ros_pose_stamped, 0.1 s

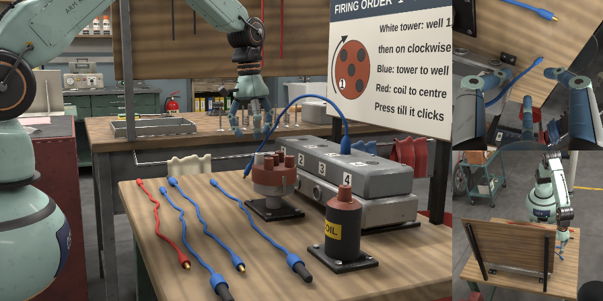R 552 187 135, 7 -5 -100, 21 98 -3, 62, tips 0 -39 147, 34 20 147, -34 20 147. Base. Camera 104 -855 326, 33 92 -21, 94 -34 -1
pose: {position: {x: 0.5524, y: 0.1872, z: 0.1355}, orientation: {x: 0.103, y: 0.994, z: -0.021, w: 0.038}}
gripper: {position: 0.0623}
thumb: {thumb_x: 0.0000, thumb_y: -0.0390, thumb_z: 0.1467}
index: {index_x: 0.0337, index_y: 0.0198, index_z: 0.1468}
middle: {middle_x: -0.0342, middle_y: 0.0196, middle_z: 0.1467}
base: {forward: 0.0000, left: 0.0000, turn_left: 0.000}

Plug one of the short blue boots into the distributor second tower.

pose: {position: {x: 0.5487, y: 0.2030, z: 0.1044}, orientation: {x: 0.106, y: 0.993, z: -0.030, w: 0.040}}
gripper: {position: 0.0617}
thumb: {thumb_x: 0.0000, thumb_y: -0.0386, thumb_z: 0.1467}
index: {index_x: 0.0341, index_y: 0.0198, index_z: 0.1465}
middle: {middle_x: -0.0346, middle_y: 0.0197, middle_z: 0.1463}
base: {forward: 0.0000, left: -0.0001, turn_left: 0.000}
